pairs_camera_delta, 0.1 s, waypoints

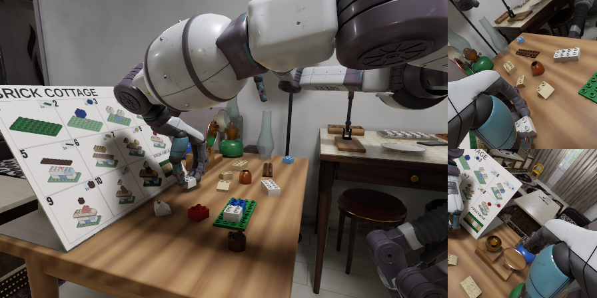R 63 -179 888, -1 97 23, -100 -3 8, 119, tips 21 -14 152, 30 130 154, 6 130 155. L -93 72 679, -1 97 23, -58 18 -79, 25, tips 21 -34 153, 34 -79 154, 9 -79 154. Camera 1024, 1 -97 -23

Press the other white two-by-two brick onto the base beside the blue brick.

R: position x=+1 y=+0 z=+0 | L: position x=+4 y=-16 z=-6 rotation rx=+0.0 ry=-0.3 rz=+0.4 grip=-15 thumb thumb_x=+4 thumb_y=-35 thumb_z=-12 index index_x=-3 index_y=+18 index_z=-6 middle middle_x=-1 middle_y=+17 middle_z=-8
